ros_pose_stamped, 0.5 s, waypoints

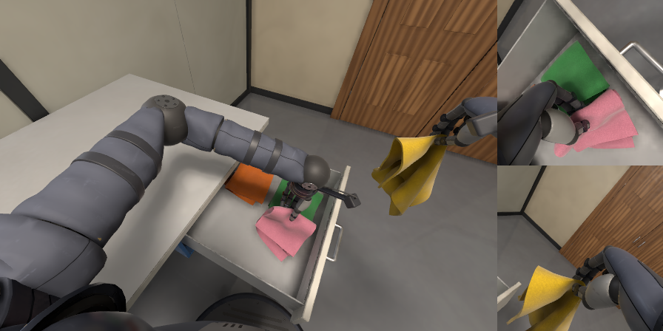R 501 -300 1003, 34 0 -94, 94 -1 34, 0, tips 16 45 122, 21 60 126, 4 60 125, -13 53 121, -28 55 109. L 418 -57 723, -39 22 -89, -86 25 44, 4, tips 17 -41 123, 22 -60 126, 4 -60 125, -13 -54 121, -27 -55 109. Base. Head 12 50. Camera 126 16 1278, 63 13 -77, 21 -98 0
right_pose: {position: {x: 0.5008, y: -0.3004, z: 1.0030}, orientation: {x: 0.701, y: 0.692, z: 0.121, w: 0.122}}
right_gripper: {position: 0.0002}
right_thumb: {thumb_x: 0.0162, thumb_y: 0.0447, thumb_z: 0.1219}
right_index: {index_x: 0.0209, index_y: 0.0598, index_z: 0.1262}
right_middle: {middle_x: 0.0040, middle_y: 0.0599, middle_z: 0.1250}
right_ring: {ring_x: -0.0127, ring_y: 0.0527, ring_z: 0.1211}
right_little: {little_x: -0.0280, little_y: 0.0547, little_z: 0.1092}
left_pose: {position: {x: 0.4182, y: -0.0565, z: 0.7232}, orientation: {x: 0.576, y: -0.783, z: -0.213, w: 0.095}}
left_gripper: {position: 0.0044}
left_thumb: {thumb_x: 0.0168, thumb_y: -0.0407, thumb_z: 0.1233}
left_index: {index_x: 0.0224, index_y: -0.0605, index_z: 0.1260}
left_middle: {middle_x: 0.0038, middle_y: -0.0596, middle_z: 0.1255}
left_ring: {ring_x: -0.0128, ring_y: -0.0535, ring_z: 0.1214}
left_little: {little_x: -0.0273, little_y: -0.0549, little_z: 0.1092}
base: {forward: 0.0000, left: 0.0000, turn_left: 0.000}
head: {pan: 0.210, tilt: 0.871}

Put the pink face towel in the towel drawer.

right_pose: {position: {x: 0.5007, y: -0.3001, z: 1.0039}, orientation: {x: 0.704, y: 0.689, z: 0.121, w: 0.123}}
right_thumb: {thumb_x: 0.0188, thumb_y: 0.0688, thumb_z: 0.1091}
right_index: {index_x: 0.0201, index_y: 0.0405, index_z: 0.1186}
right_middle: {middle_x: 0.0048, middle_y: 0.0514, middle_z: 0.1213}
left_pose: {position: {x: 0.4312, y: -0.0616, z: 0.7040}, orientation: {x: 0.579, y: -0.781, z: -0.206, w: 0.109}}
left_gripper: {position: 0.0000}
left_thumb: {thumb_x: 0.0195, thumb_y: -0.0694, thumb_z: 0.1086}
left_index: {index_x: 0.0199, index_y: -0.0409, index_z: 0.1185}
left_middle: {middle_x: 0.0040, middle_y: -0.0511, middle_z: 0.1213}
left_ring: {ring_x: -0.0126, ring_y: -0.0534, ring_z: 0.1220}
base: {forward: 0.0002, left: 0.0000, turn_left: 0.000}
